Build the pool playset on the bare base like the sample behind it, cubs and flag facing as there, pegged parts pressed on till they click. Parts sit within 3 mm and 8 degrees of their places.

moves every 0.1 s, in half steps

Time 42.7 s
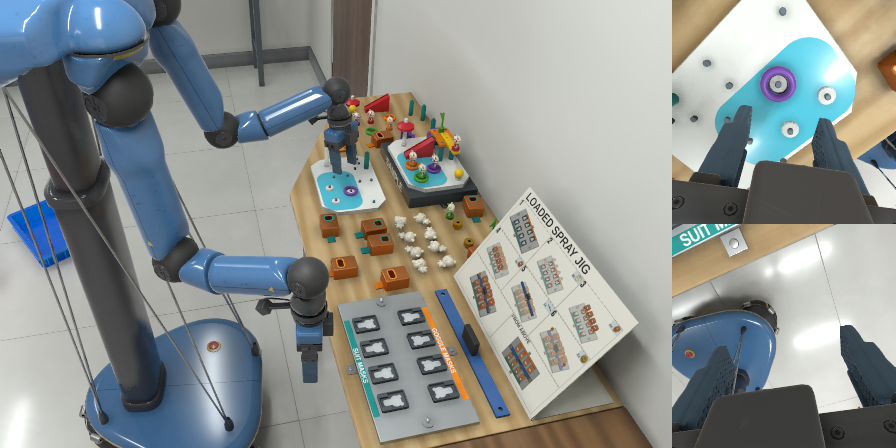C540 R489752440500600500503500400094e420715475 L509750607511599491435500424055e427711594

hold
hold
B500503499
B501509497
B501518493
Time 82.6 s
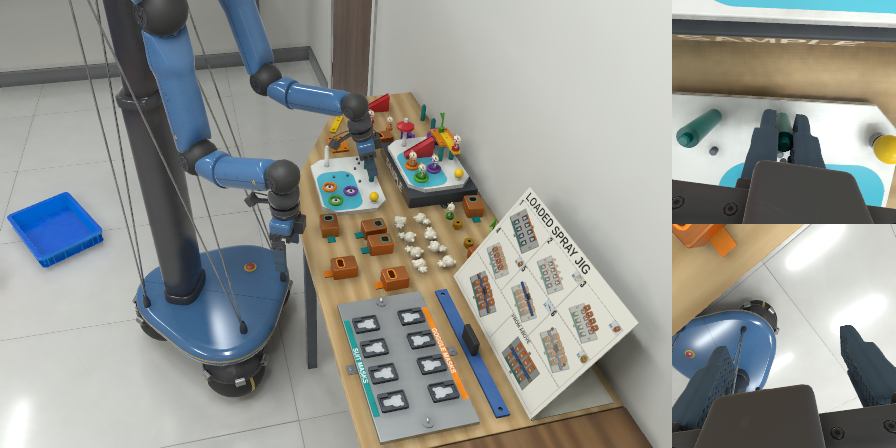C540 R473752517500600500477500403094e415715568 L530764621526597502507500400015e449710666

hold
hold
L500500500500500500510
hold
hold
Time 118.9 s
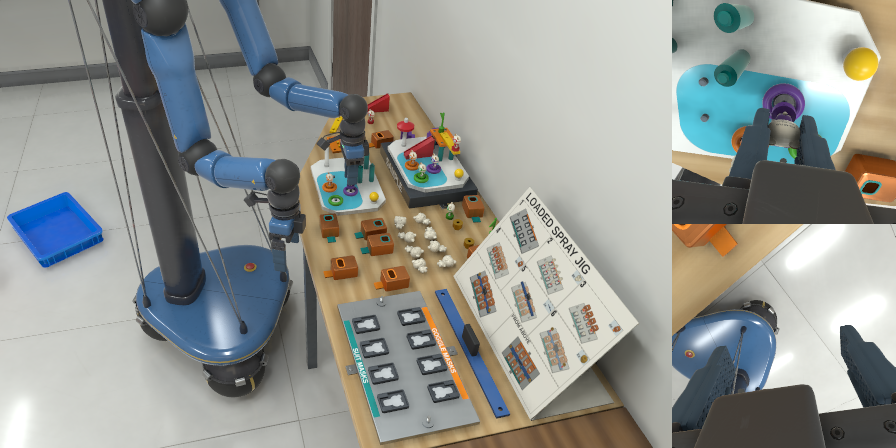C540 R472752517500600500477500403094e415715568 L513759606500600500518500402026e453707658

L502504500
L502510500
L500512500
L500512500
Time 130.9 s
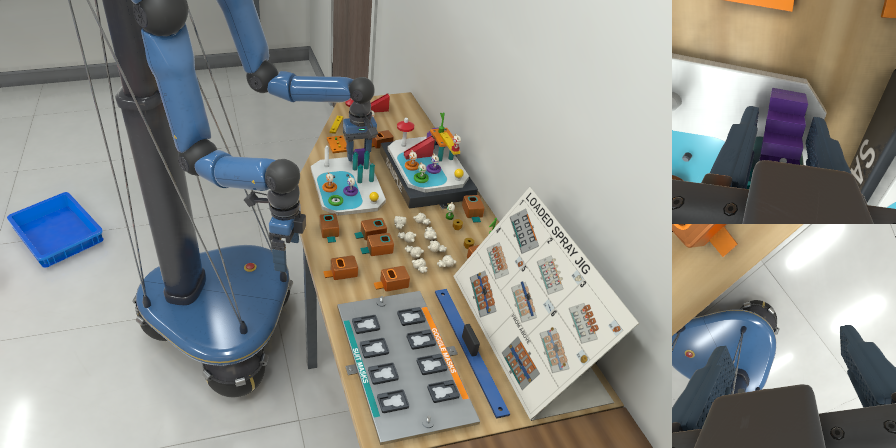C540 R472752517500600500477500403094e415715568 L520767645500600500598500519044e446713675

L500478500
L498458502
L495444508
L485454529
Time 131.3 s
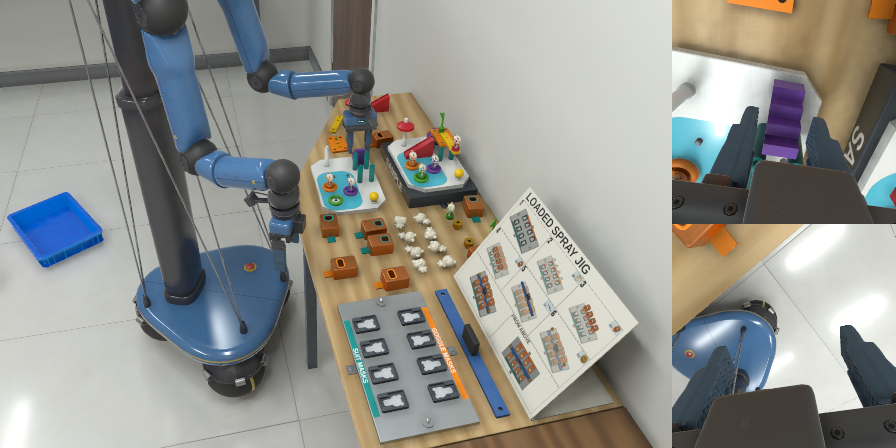C540 R472752517500600500477500403094e415715568 L520758646500600499598500519044e446713675

L470476553500498500525
L457504582500496500500
L447524601502496500500
L447528597502496500500
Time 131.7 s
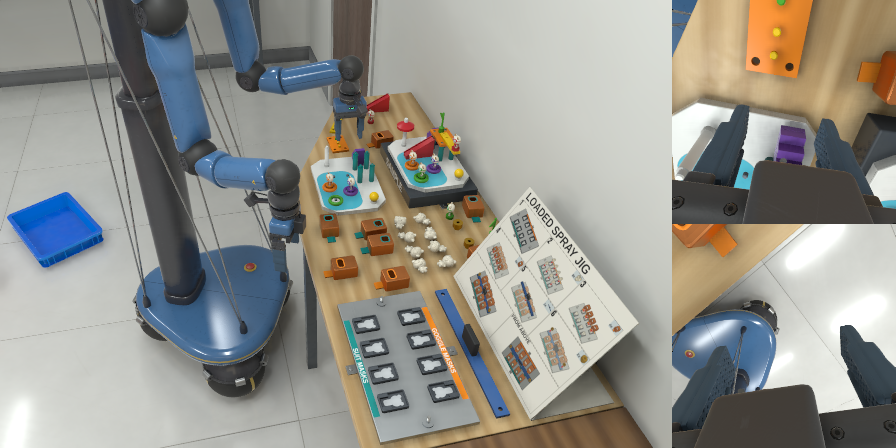C540 R472752517500600500477500403094e415715568 L511758663500600500598500522067e435715681

L457526580
L472518551500498500500
L487510525
L497504510
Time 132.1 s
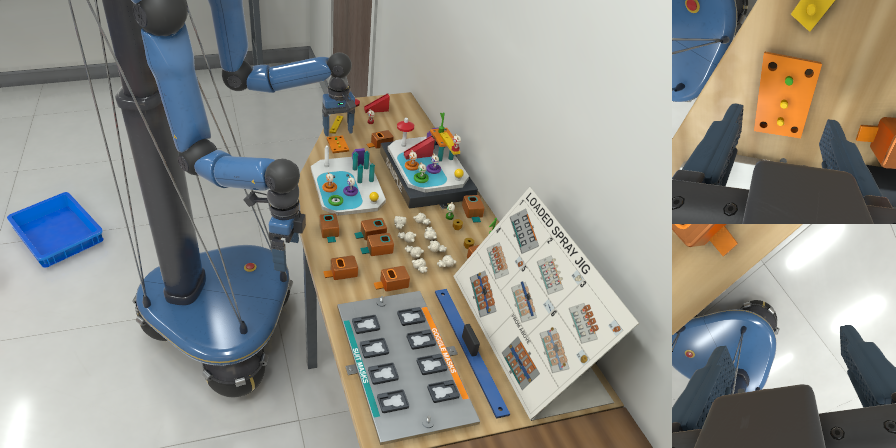C540 R472752517500600500477500403094e415715568 L504762675500600499597500523069e426715683

hold
hold
L498500500
hold
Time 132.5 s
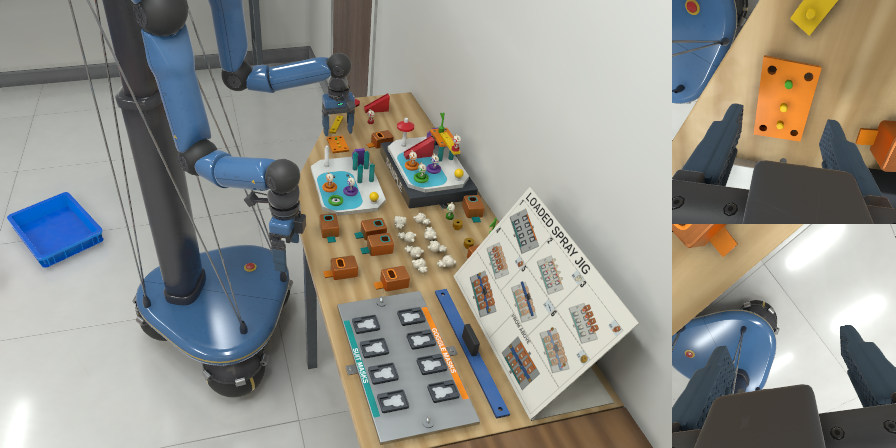C540 R472752517500600500477500403094e415715568 L504762675500600500597500523069e426715683

L500504500
L500510500
L500524500
L500536500
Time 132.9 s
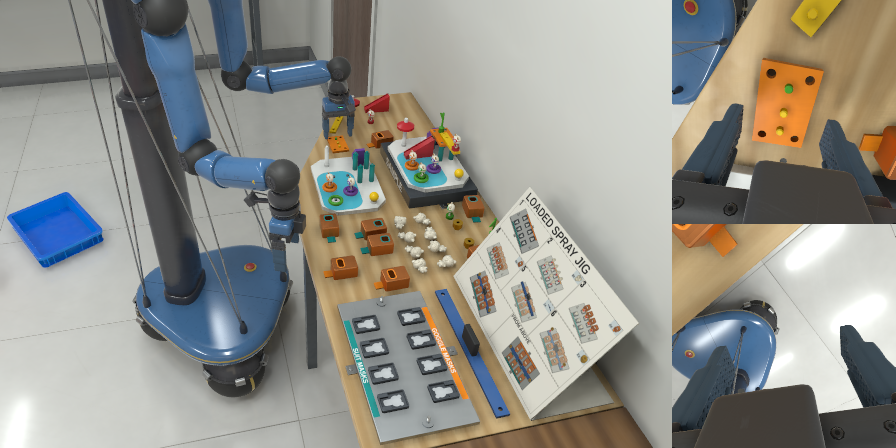C540 R472752517500600500477500403094e415715568 L504766675500600500597500523069e425715683

L500542500
L500540500
L500528500
L500514500
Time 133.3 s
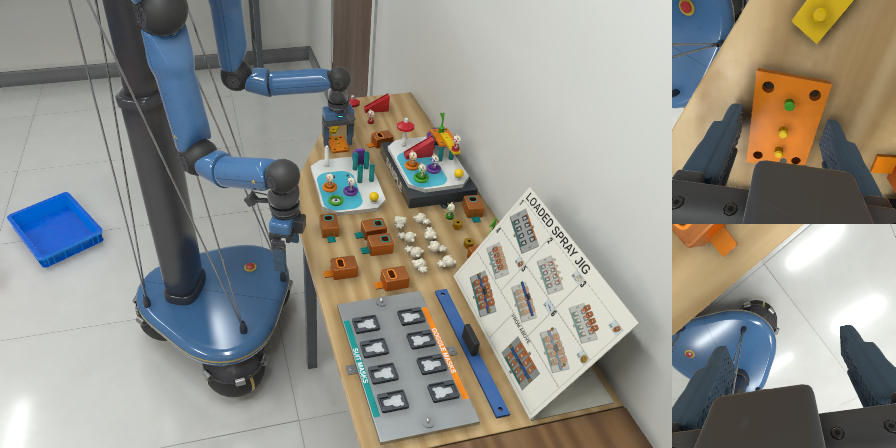C540 R472752517500600500477500403094e415715568 L504774675500600500597500523069e425715683

L500506500
hold
hold
L500498500500500500460
L500498500500500500460
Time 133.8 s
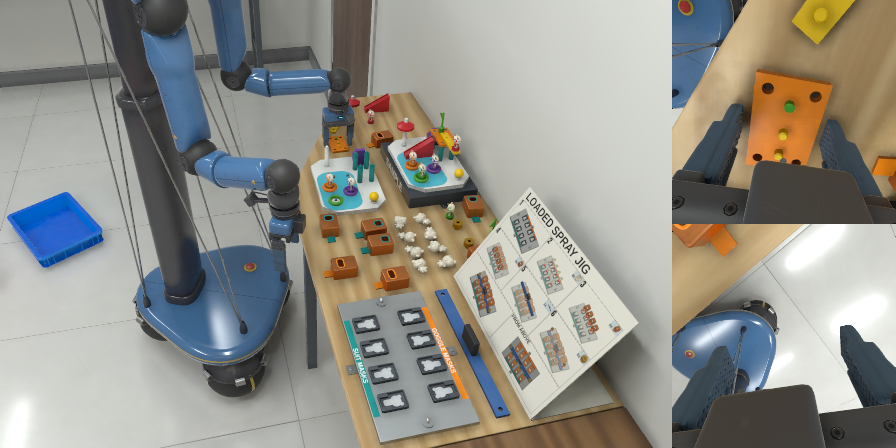C540 R472752517500600500477500403094e415715568 L504774675500600500597500523069e425715683

L500500500500500500460
L500500500500500500460
L500500500500500500490
L500500500500500500490
L500500500500500500490
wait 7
L500492502
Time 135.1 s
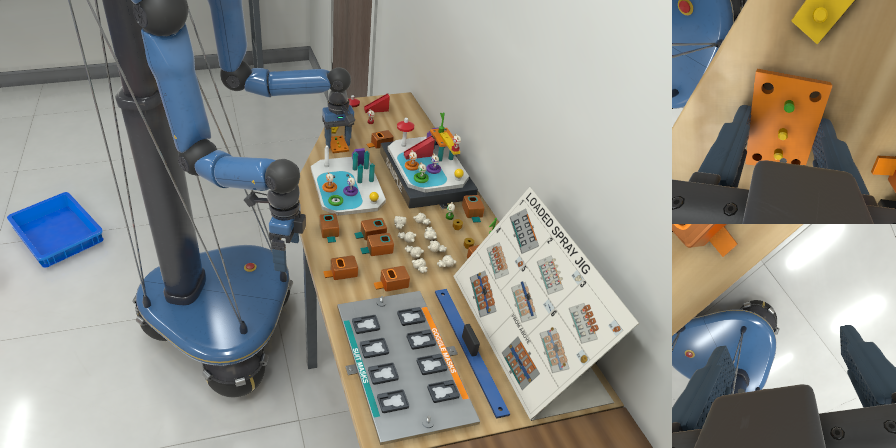C540 R472752517500600500477500403094e415715568 L504774675500600500597500523055e425715683

L500482500
L503460492
L508436481
L519420456
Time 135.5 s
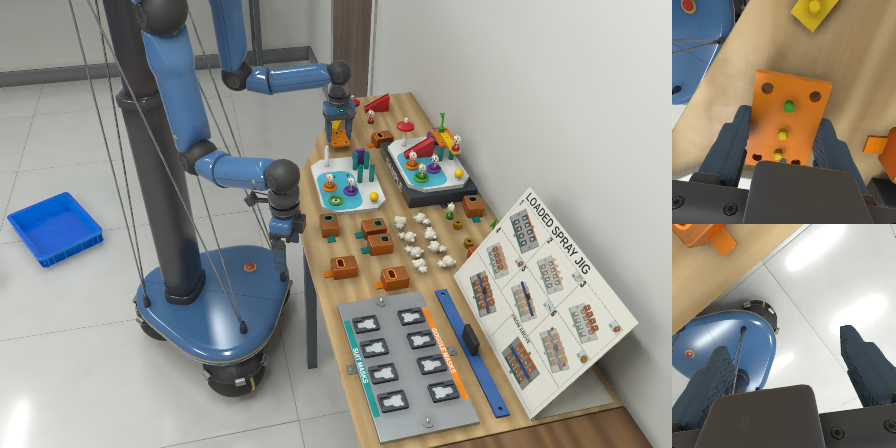C540 R472752517500600500477500403094e415715568 L505765674500600500597500523055e426715683

L528418427500502502500
L538430404500504502500
L546446388
L549472383500502500500
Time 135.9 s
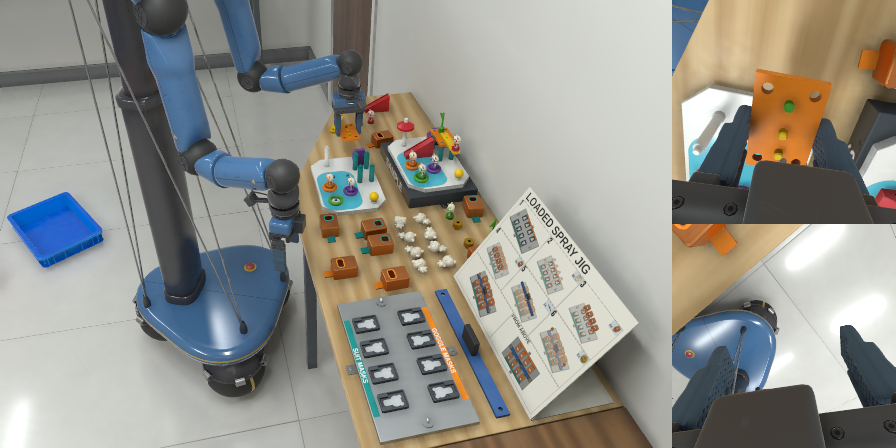C540 R472752517500600500477500403094e415715568 L512751657500600500598500521055e441714678

L547494384498504500500
L539510400498504500500
L531518421
L521516450
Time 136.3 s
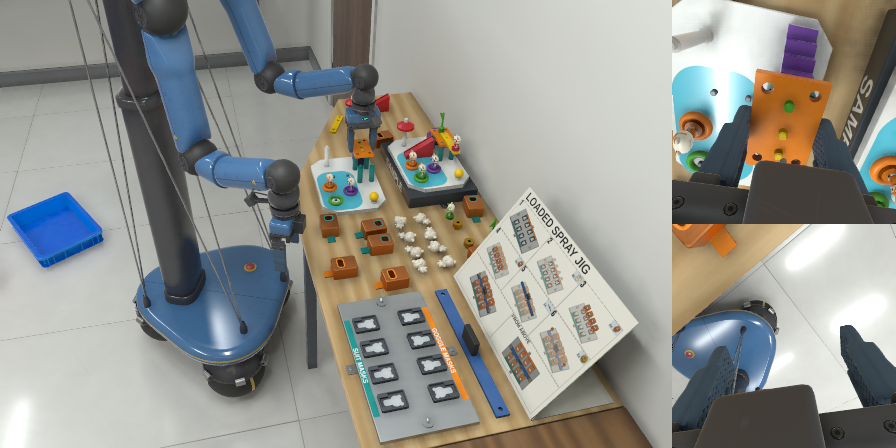C540 R473752517500600500477500403094e415715568 L521751633499600500598501519055e453709668

L511510477
L503504494
L500502500
hold
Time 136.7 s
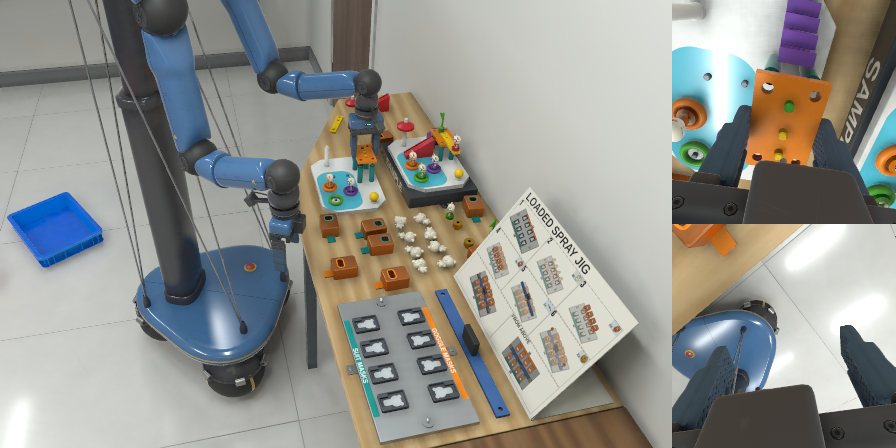C540 R472752517500600500477500403094e415715568 L523752628500600500598500519055e455709666

hold
L500504500500502500500
L500510500500504500500
L500512500
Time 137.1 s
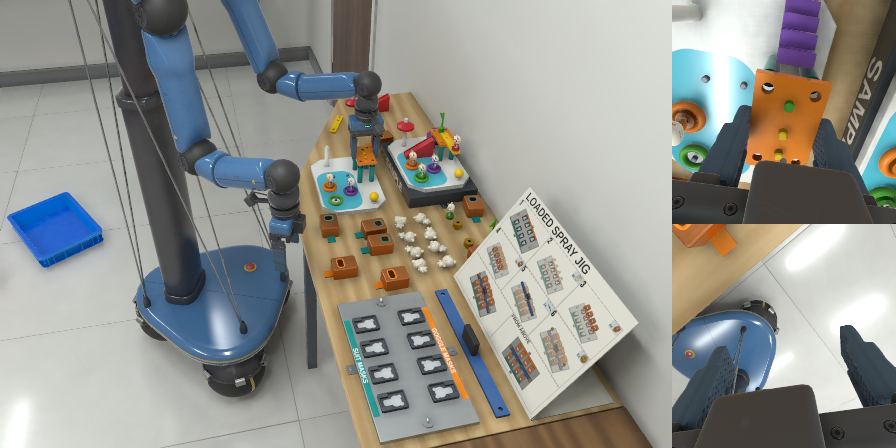C540 R472752517500600500477500403094e415715568 L523754628500600500598500518055e455709666

L500512500
L500512500
L500514500
L500518500
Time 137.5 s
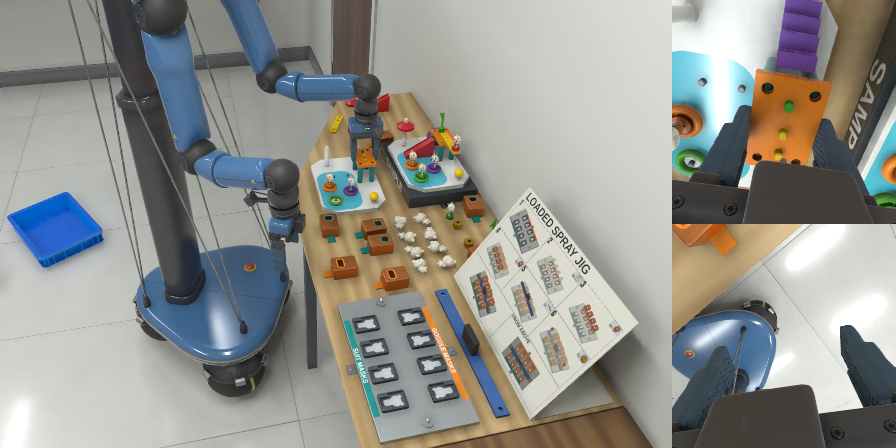C540 R472751517500600500477500403094e415714568 L523756628500600500598500518055e454709667

L500518498
L500512498
hold
L500506498
L500500498
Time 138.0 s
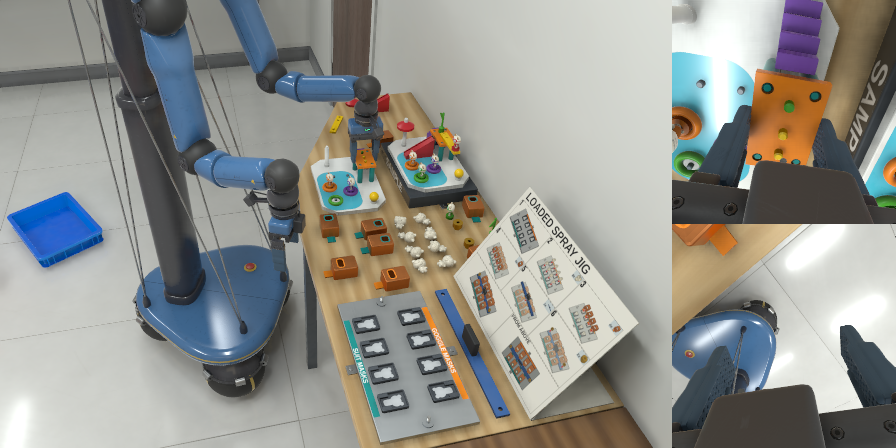C540 R472752517500600500477500403094e415715568 L523757628500600500598500518055e454709667

L500498498
hold
hold
L500498498500500500510
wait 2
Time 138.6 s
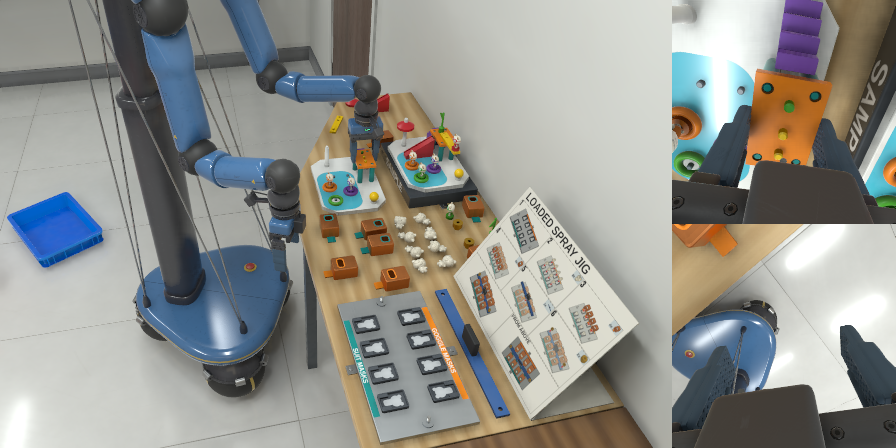C540 R472752517500600500477500403094e415715568 L523757628500600500598500518055e454709667

hold
hold
hold
hold
hold
